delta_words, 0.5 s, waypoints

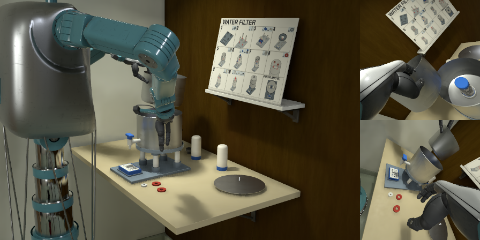R -55 424 1422, 0 100 0, 12 0 99, 56, tips 15 11 124, 24 82 125, 6 82 125. L -151 264 1795, 19 98 5, -94 20 -27, 0, tips 24 -59 112, 21 -74 127, 3 -58 127. Base. Camera 618, 0 23 97, 100 -1 0

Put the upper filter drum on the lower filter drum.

R right 0 close 1t500500500i499499500m500500500 L left 18 down 2 near 111 cw 2t500480482i500507500m502514494 B500500500
